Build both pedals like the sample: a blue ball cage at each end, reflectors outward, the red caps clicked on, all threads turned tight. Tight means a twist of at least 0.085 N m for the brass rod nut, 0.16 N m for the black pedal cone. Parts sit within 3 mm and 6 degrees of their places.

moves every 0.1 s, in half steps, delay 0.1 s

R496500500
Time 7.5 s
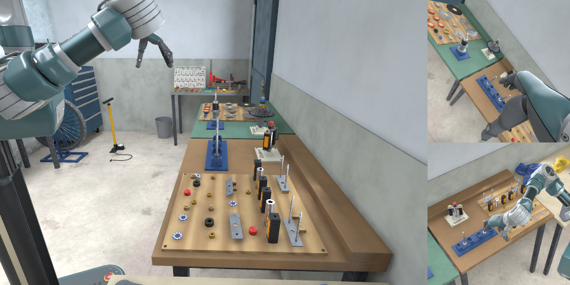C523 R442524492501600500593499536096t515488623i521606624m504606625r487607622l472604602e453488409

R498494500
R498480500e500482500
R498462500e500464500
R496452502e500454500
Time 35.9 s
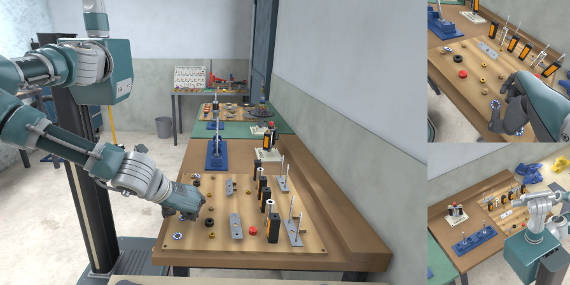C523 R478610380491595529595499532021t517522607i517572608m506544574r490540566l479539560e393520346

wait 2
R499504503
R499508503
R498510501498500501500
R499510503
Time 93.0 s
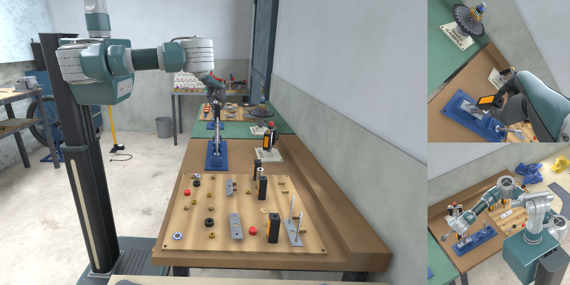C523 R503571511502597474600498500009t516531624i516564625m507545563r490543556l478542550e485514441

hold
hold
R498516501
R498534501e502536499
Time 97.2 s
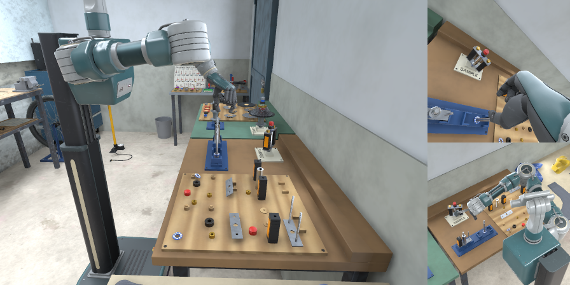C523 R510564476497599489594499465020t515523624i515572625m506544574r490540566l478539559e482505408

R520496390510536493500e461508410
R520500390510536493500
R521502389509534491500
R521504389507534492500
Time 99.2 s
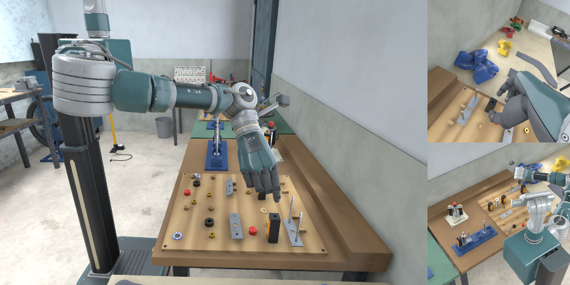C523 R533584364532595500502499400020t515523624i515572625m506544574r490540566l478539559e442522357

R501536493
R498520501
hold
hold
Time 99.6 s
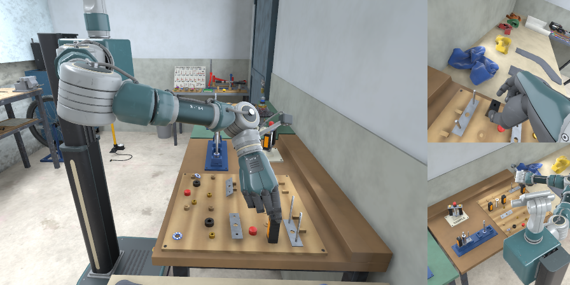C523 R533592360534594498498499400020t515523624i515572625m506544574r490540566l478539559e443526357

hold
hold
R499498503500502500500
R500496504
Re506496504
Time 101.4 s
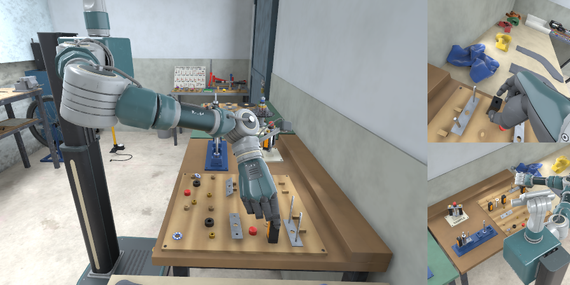C523 R533596360534594498497499400020t515523624i515572625m506544574r490540566l478539559e444527358

R499510503
R499510503
R498510501
hold
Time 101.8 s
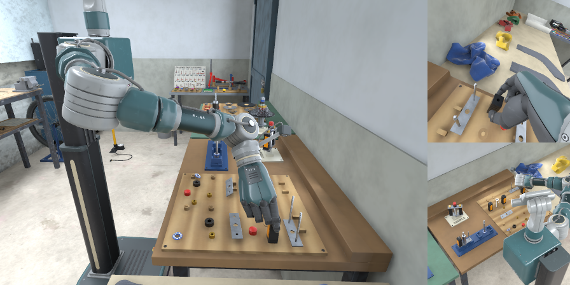C523 R533599360534594498497499400020t515523624i515572625m506544574r490540566l478539559e444528359

hold
R497498503
hold
Rt500502500i500498500
Rt500504500i500496500
Rt500504500i500496500
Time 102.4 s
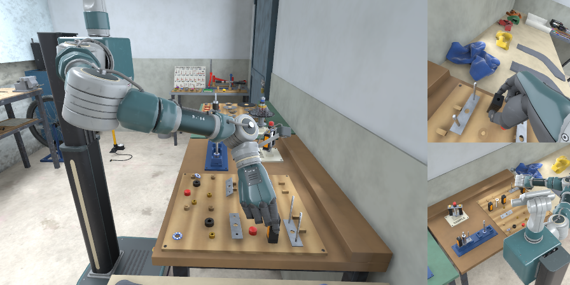C523 R533600360534594498497499400019t515524624i515571625m506544574r490540566l478539559e444528359

Rt500504500i500496500
Rt500504500i500496500
Ri500496500
Rt500504500i500495500
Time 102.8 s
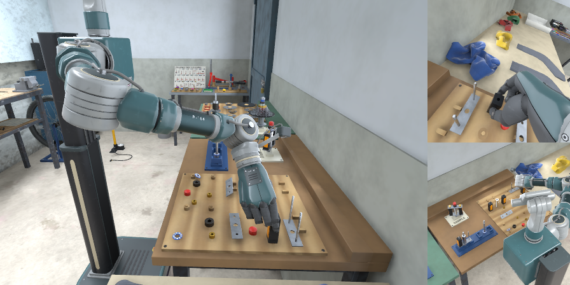C523 R533600360534594498497499400012t516529624i515567625m506544574r490540566l478539559e444528359

Rt499500500i500499500
Rt500507498i501493498m500500499r500500499
Rt501514495i502486495m500500497r500500497l501500498
Rt502519493i503481493
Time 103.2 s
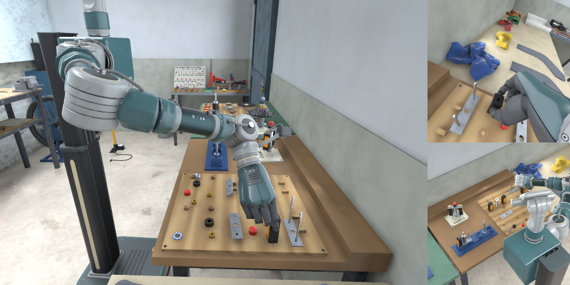C523 R533600360534594498497499400010t515530624i516565625m506544573r490540566l479539559e444528359

Rt502518494m500500497r500500497l501501497
Rt502519494m500500497r500500497
Rm500500497r500500497l501500498
Rm500500497r500500497l500500498
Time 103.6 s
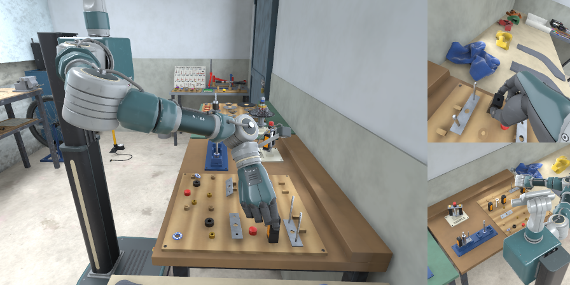C523 R533600360534594498497499400009t515530624i516564625m506544569r490540562l479540556e444528359

R498496501
R498480501m500500497r500501497l500500498
R497458503500498500500
R496434515500496500500m500500497r500501498l500501498e486472489
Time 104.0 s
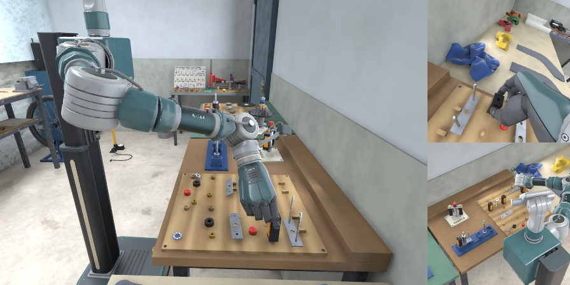C523 R533597360534594498497499400009t515531624i516564625m506544566r490541559l479540553e444528358

R491418528500492500500e483466488
R487416552500482500500m500501498r500501498e484472490
R481424573500476500500e484472490
R478440592500470500500t503519494r499501499l500501499
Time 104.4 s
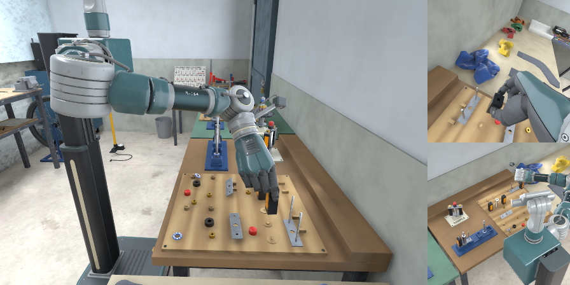C523 R531582368534594501506499400009t515531624i516564625m506545563r490542557l478541552e441522356

R477448599500466500500
R475458604500464500500
R474464607500462500500
R473470609500462500500e509488505
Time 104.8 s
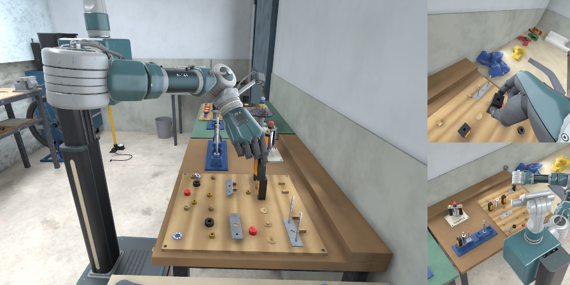C523 R527572388533594509530499405009t516531624i516564625m506545563r490542556l478542551e440518356

R473472609500462500500e515486509
R474476611500462500500e521486512
R474478611500462500500
R474480611501462502500
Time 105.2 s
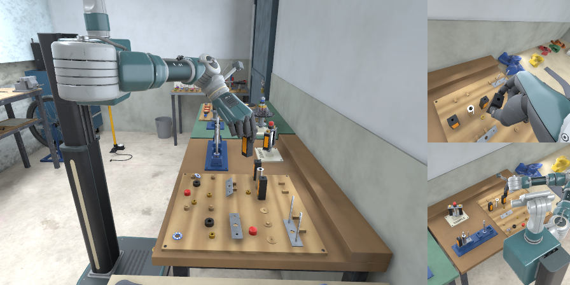C523 R522566411529594517555498416009t516531624i516564625m506545563r490542556l478542551e444516358

R474482611501462502500
R474486611500462500500e539492528
R472486612500462500500e540486530
R472488612502462499500
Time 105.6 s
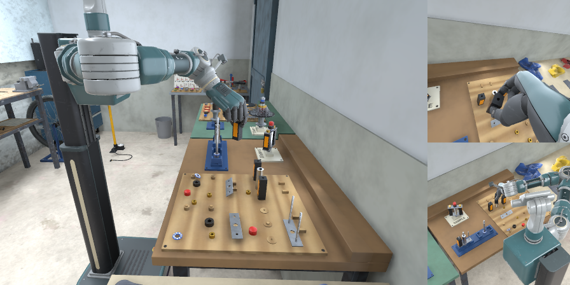C523 R517563434523594524575498434009t516531624i516564625m506545563r490542556l478542551e452514363

R474490611500462500500
R475490613500462500500
R475492613500462500500e548490553
R473496614503462501500e546492556
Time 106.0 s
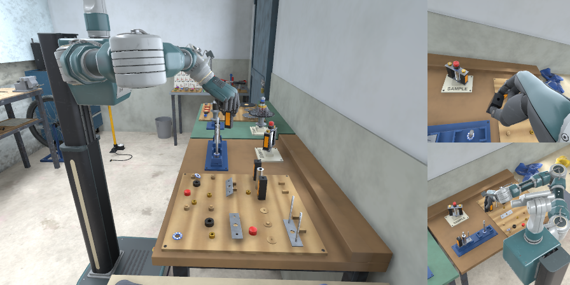C523 R511561457515594529590499457009t516531624i516564625m506545563r490542556l478542551e462513372

R474500611500462500500e545494559
R474504611500462500500e544504557
R475506608500462500500e540504559
R478514596502468499500e533510553
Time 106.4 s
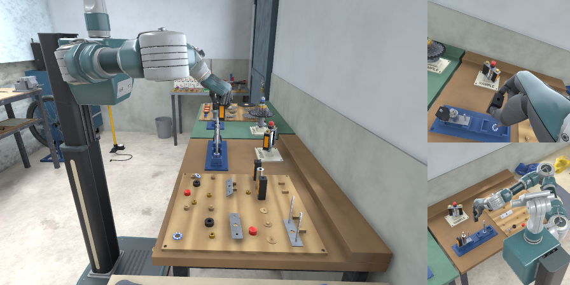C523 R506562480506595532599499483009t516531624i516564625m506545563r490542556l478542551e472511385

R482520576502474499500
R487524548500484500500
R491526524500492500500
R496518511
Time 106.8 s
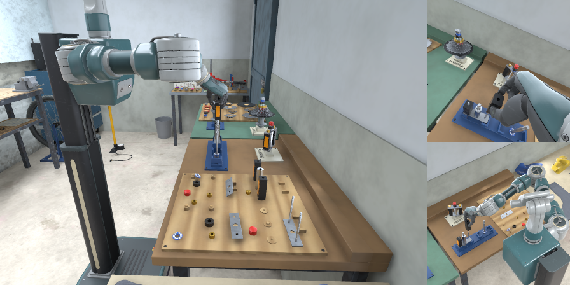C523 R503566494501595532600499500009t516531624i516564625m506545563r490542556l478542551e478514395

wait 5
R498500501
hold
hold
hold
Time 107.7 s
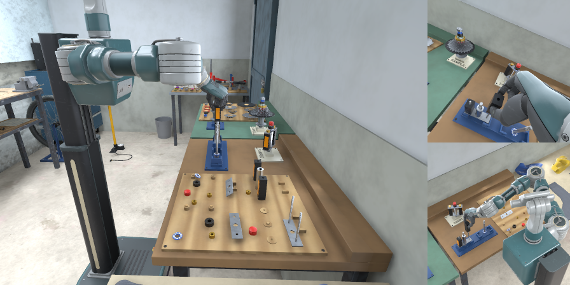C523 R503568495501594533600499500009t516531624i516564625m506545563r490542556l478542551e478516396

R498502501
hold
R496506502497500499500
R496508502
R496512502
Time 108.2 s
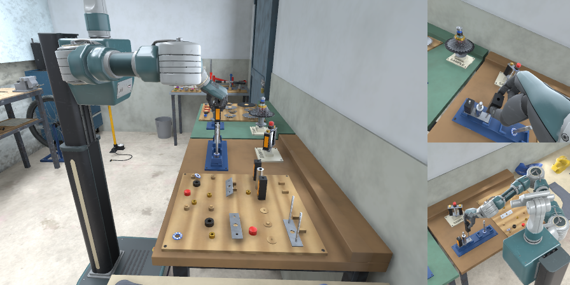C523 R503569494501595532600499500009t516531624i516564625m506545563r490542556l478542551e478516396

R498512501
R499510503
R499508503
R497508503
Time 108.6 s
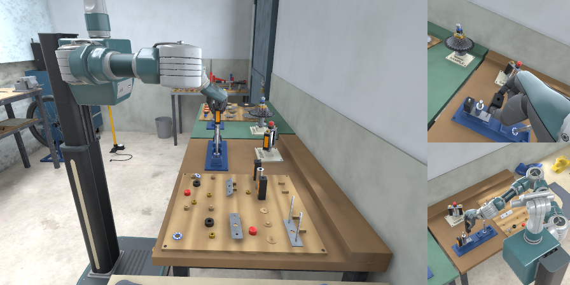C523 R503571494501595532600499500009t516531624i516564625m506545563r490542556l478542551e479517396

R496508502
R496508502
hold
R499502503
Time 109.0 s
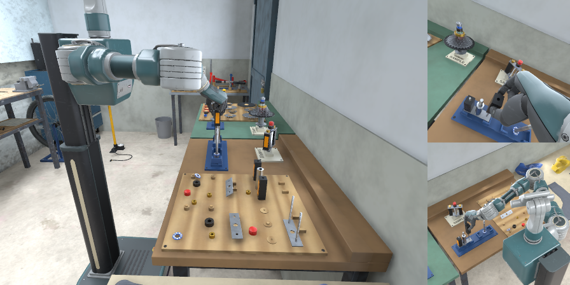C523 R503573494501595532600499500009t516531624i516564625m506545563r490542556l478542551e479519396

hold
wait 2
R499514503
R499532503e500516500
R496550502500502500500e501524502
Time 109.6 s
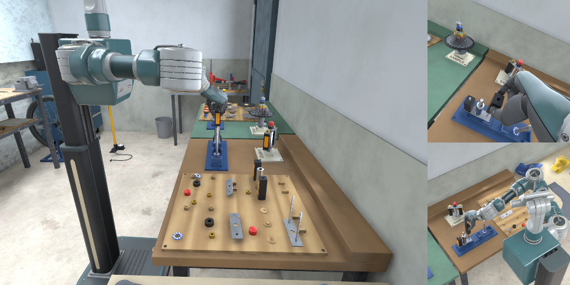C523 R503574494501595532600498500009t516531624i516564625m506545563r490542556l478542551e479520396

R496558502
R497560503
R497554503t504519494i502483494r500501500
R499542503
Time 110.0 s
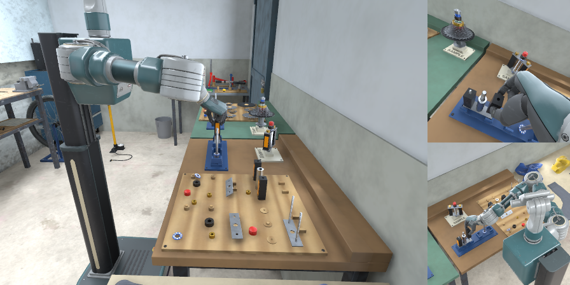C523 R503585494502595532600499499009t516531624i516564625m506545563r490542556l478542551e479526397

R498530501
R498514501
Rt500518494
hold
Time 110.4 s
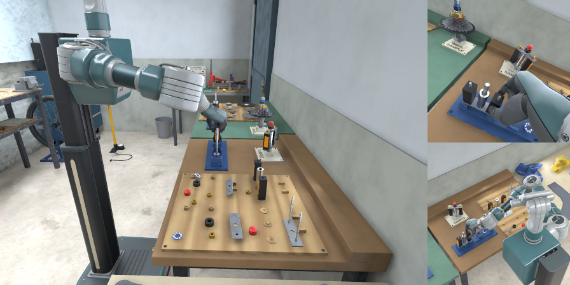C523 R503592494502595532600499499009t519531624i516564625m506545563r490543556l478542551e478531398

hold
R499500503500502500500t500509498i501491498
Rt501500500i500499500
R499500503501502502500t501499500i500501500
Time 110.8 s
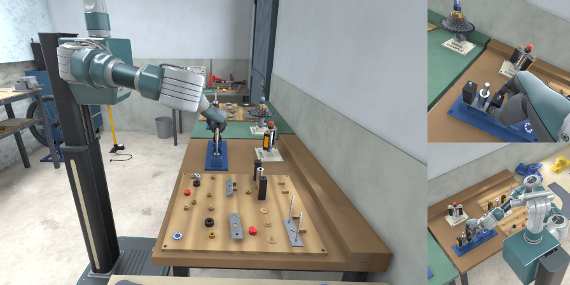C523 R503592494502595532600499499009t518530624i516564625m506545563r490543556l478542551e478531398

Rt500499500i500501500
Rt500499500i500502500
Rt500498500i500503500
Rt499494500i500505500m500499504r500498503l500499503
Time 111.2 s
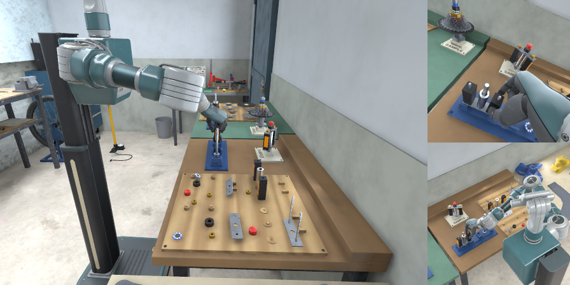C523 R503592494501595533600499498013t518528624i516566625m506545563r490543556l478542551e478531398

Rt498495500m500500506r500497504
Rt498496500m500500506r500498506l501498506
Rt498499500m500500506
Rm500500502l500500503
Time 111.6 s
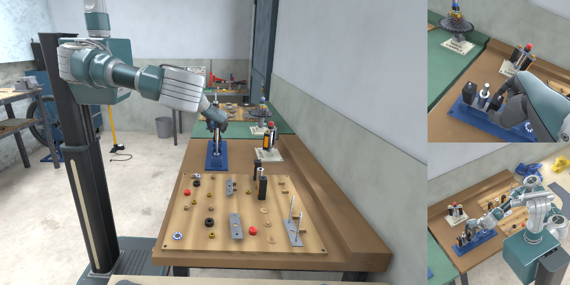C523 R503592494501595533600499498020t517523624i516571625m506545568r490540560l478540555e478531398

Rm500500502r500500502l500500502
Rt499500500i499500500m500500502r500500502
Rr500500502
Rm500500502r500500502l501500501
R496496502499506498500
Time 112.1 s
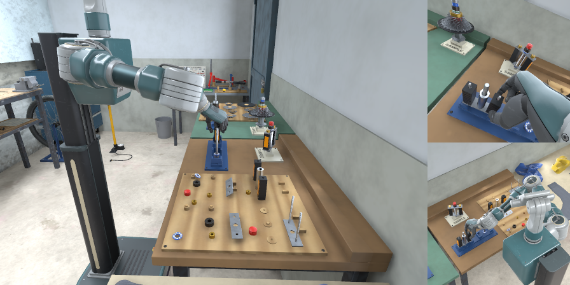C523 R503592494501595533600499498021t515522624i515572625m506544573r490540565l478539559e478531398

R496492502500510500500m500500501e504496509
R495492503502512499500e504496509
R496494502502510499500
R496496502500506500500m500500501
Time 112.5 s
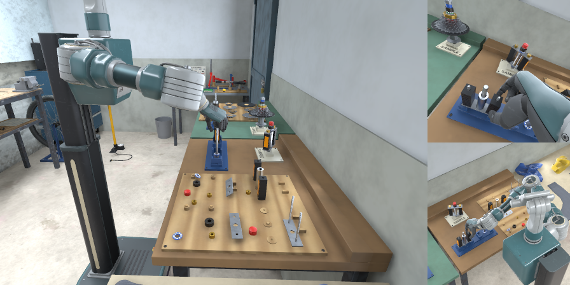C523 R503591494504594533600499491021t515522624i515572625m506544574r490540566l479539559e479531399

hold
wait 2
Rt500505500i500495500
hold
Rt500505500i500495500
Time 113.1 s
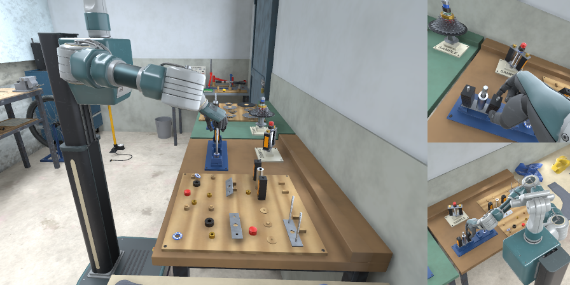C523 R503591494504594533599499489019t515523624i515571625m506544574r490540566l479539559e479531400

Rt500504500i500495500
Rt500504500i500495500
Rt500504500i501495500
Rt500506498i501494498m500500499
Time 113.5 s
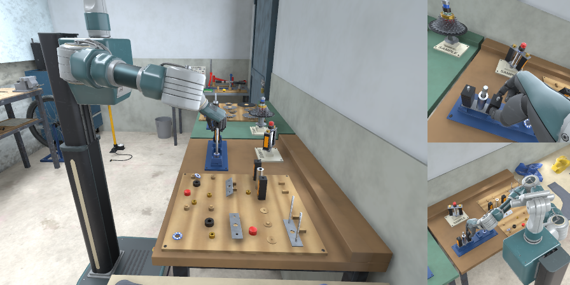C523 R503591494504594533599499489011t515529625i515565626m506544574r490540566l479539559e479531400

Rt501513496i502487496m500500497r500500497l500500498
Rt502519493i503481493
Rm500500497r500500497l501500497
Rt502519494i503480493m500500497r500500497
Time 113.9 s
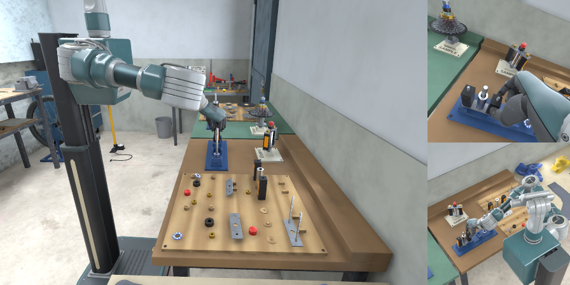C523 R503591494504594533599499489009t515530624i516564625m506544572r490540564l479539558e479531400

Rm500500497l501501498
Rm500500497r500500497l500500498
hold
Rm500500497r500501497l500500498
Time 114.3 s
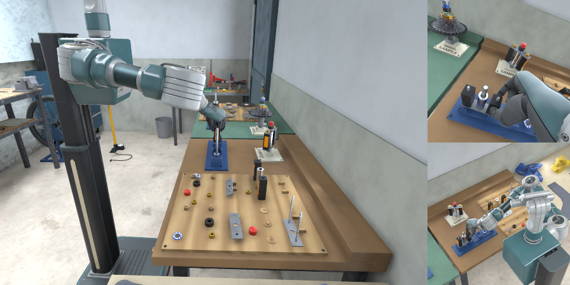C523 R503591494504594533599499489009t515530624i515563625m506544568r490540560l479540555e479531400

hold
Rm500500497r500501498l500501498
R499500503500496500500
R499500503500488500500m500501498r500501498l500501498
R499500503500484500500
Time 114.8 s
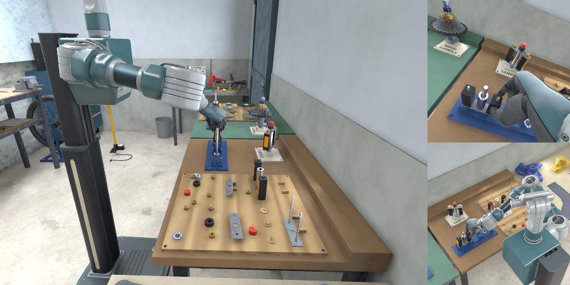C523 R503591494504594533600499490009t515530624i515563625m507544564r490541557l478541552e479531400

hold
Rm500500499r499502499l500501500
hold
hold
Rt501511497i502489497r500499500
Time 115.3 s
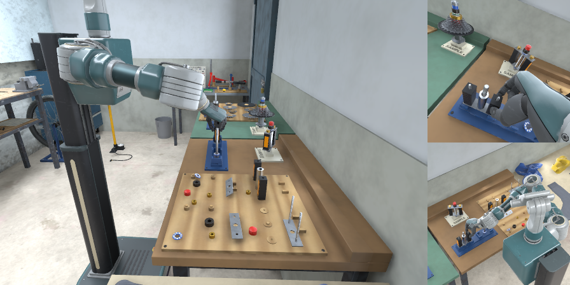C523 R503591494502594533600499497009t515530624i515563625m507545563r490543556l478542551e478530398

R499500503499498498500t500501500i500499500
Rt500499500i500501500
Rt500499500i500501500
Rt500498500i500502500
Rt500498500i500502500
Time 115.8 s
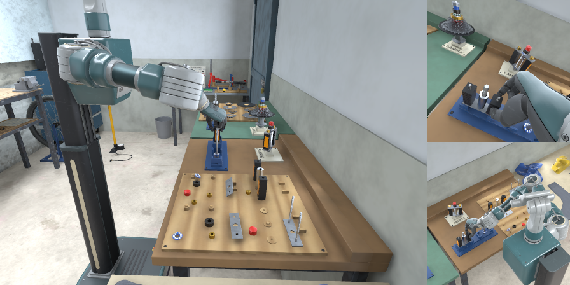C523 R503591494502594533600499498012t515528624i515566626m507545563r490542556l478542551e478530398

Rt500494500i500505500m500499504r500499502l501498502
Rt500495500m500498507r500499506l500499503
Rm500498507r500499505l501498505
Rm500500506
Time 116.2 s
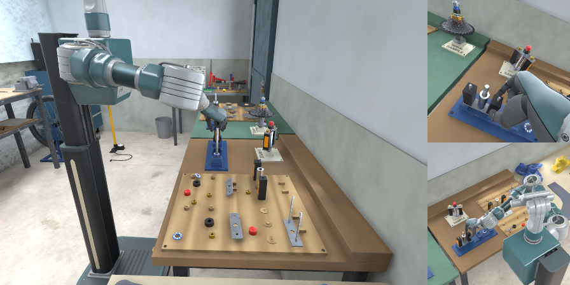C523 R503591495502594533600499498019t515523624i515570626m507544566r490541558l478541553e478530398

Rm500501505r500500502l500500502
Rm500500502r500500502l500500502
Rm500500502r500500502
Rr500500502
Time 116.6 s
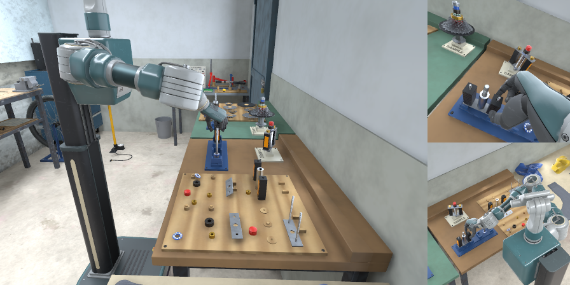C523 R503591495502594533600499498020t515522624i515571626m507543573r490541563l478540557e478530398

R498496501t500498500i500502500r500500502l501500502
R498482501t500492500i500508500r500500502
R498464501t501487500i500513500
R499448498t501484500i500516500e499468489
R501440493500504500500t500488500e499460487
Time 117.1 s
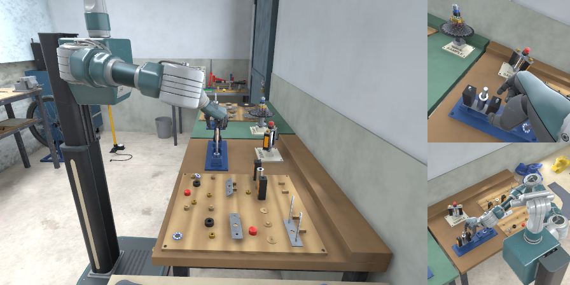C523 R503587494502594533600499498031t515515624i515579626m507543574r490541565l479540559e478528397

R508448474503510501500e490464474
R515460451504518500500
R526472427506526499500i500501500
R531480411506532499500
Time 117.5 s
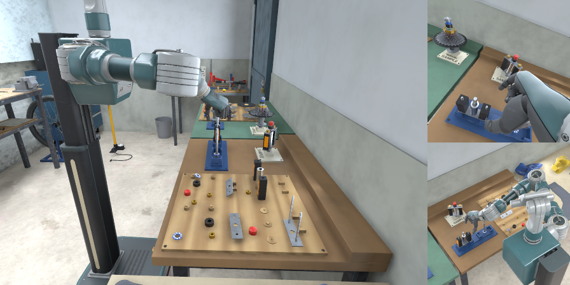C523 R506576487505594535599499489049t515503624i515590626m507543574r490541566l479540559e475521389

R534486403505536497500e456498434
R533492401505536497500e454496438
R534496403505536497500e452500439
R534500403505536497500e452502445
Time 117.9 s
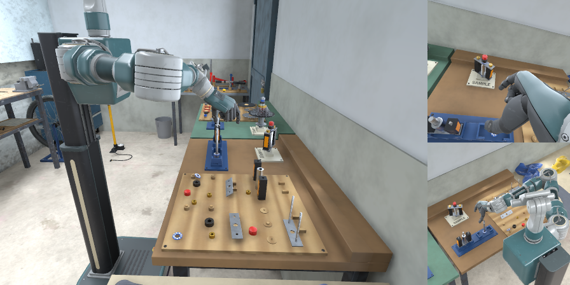C523 R512573469514592537595499467049t515503624i515590626m507543574r490541566l479540559e468521378

R535500400505536497500e451504452
R533502401505536497500e453504456
R534502403506538495500e456504463
R534506403505538496500
